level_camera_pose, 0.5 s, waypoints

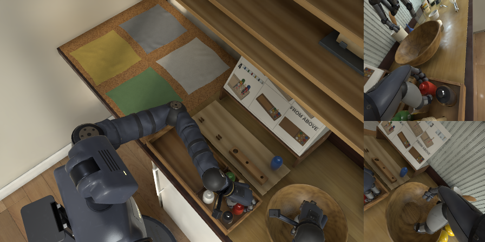R 369 1129 292, 0 100 0, 56 0 83, 69, tips 15 5 124, 24 89 125, 6 89 126, -10 40 66, -21 39 59. L 204 1261 376, 0 100 0, -99 0 12, 35, tips 15 -22 124, 24 -71 125, 6 -71 125, -10 -43 56, -22 -42 51. Base. Camera 1332, 0 87 50, 100 0 0
R592782323500600500556500583069t500500500i500500500m500500500r500500500l500500500 L551815344500600500401500512035t500500500i500500500m500500500r500500500l500500500 B500500500

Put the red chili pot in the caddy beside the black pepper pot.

R592782323500600500556500583070i500499500r500500499 L551815344500600500401500512045t500505500i500495500m500495500r500501502l500501501
